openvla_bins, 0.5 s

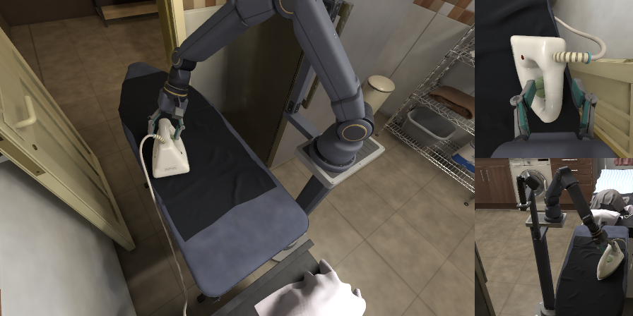R -226 -76 668, -39 78 49, -84 -9 -53, 66. Camera 1490, 8 -59 -80

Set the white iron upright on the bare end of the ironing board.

127 129 129 128 128 128 48
